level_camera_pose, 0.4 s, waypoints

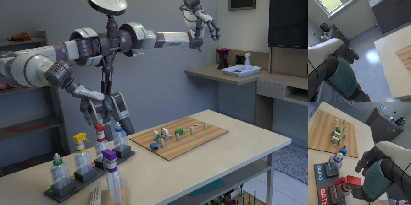R -283 424 1127, 1 100 -3, 98 0 17, 40, tips 21 28 153, 34 88 155, 9 88 155. L 300 189 1769, 0 100 0, -68 0 73, 119, tips 21 14 152, 30 -130 154, 6 -130 154. Base. Camera 656, -3 31 95, 100 9 0
R429606532501600497598500517040t500500500i500500500m500500500 L575547692500600500432500573119t500500500i500500500m500500500 B500500500

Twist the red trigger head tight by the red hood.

R430606532502600498587500549040
